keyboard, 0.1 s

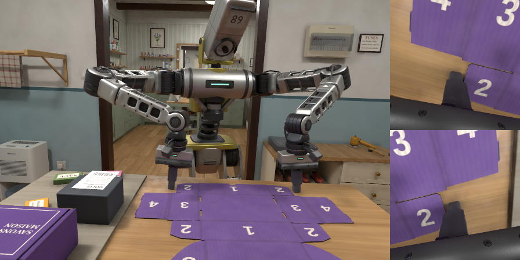R -64 342 762, -9 100 0, -100 -9 -1, 0. L 333 342 764, 9 100 -1, -100 9 -1, 0. Base. Camera 355, 1 21 98, 100 -3 0

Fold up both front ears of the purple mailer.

R> d3 r1 L> a3 r1
